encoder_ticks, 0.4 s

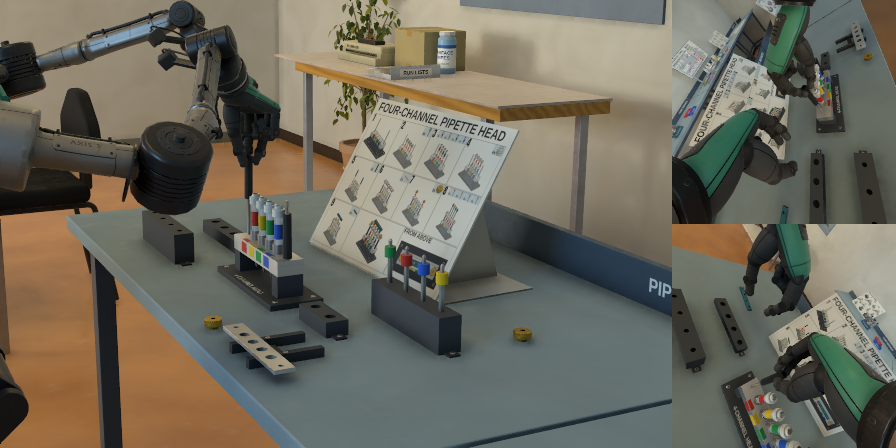R joints 83 15 -60 89 54 -81 27, 562 69 202, 4 0 -100, 81 59 3, 7, tips 15 35 124, 24 56 126, 6 58 126, -10 41 63, -21 40 56. L joints 93 52 -68 84 102 -75 -29, 579 206 221, 0 0 -100, -51 86 0, 33, tips 15 -23 125, 23 -71 125, 6 -71 126, -10 -40 66, -21 -39 60. Torso joints 230. Base. Camera -67 -1651 548, 41 88 -24, 91 -42 0
2987,2215,1367,3060,2657,1127,2354,7,15,35,124,24,56,126,6,58,126,-10,41,63,-21,40,56,3105,2641,1274,3000,3211,1198,1718,33,15,-23,125,23,-71,125,6,-71,126,-10,-40,66,-21,-39,60,230,0,0,2048

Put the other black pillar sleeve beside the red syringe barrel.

2934,2232,1336,3073,2620,1180,2362,0,16,39,123,23,54,125,6,56,125,-10,41,63,-21,40,57,3105,2641,1274,3000,3211,1198,1717,34,15,-23,125,23,-71,125,6,-71,126,-10,-40,66,-21,-39,60,231,0,0,2048
